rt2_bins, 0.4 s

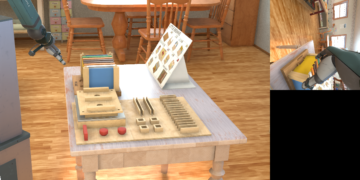R 231 -651 211, -34 -52 -78, 82 -57 2, 61, tips 15 -5 124, 15 98 126, 6 44 74. Base. Camera -1164 647 804, 55 -75 -37, -80 -60 2

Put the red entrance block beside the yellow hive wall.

0 145 200 127 133 127 142 94 128 128 128 128 128 128 128 128 128 128 128 128
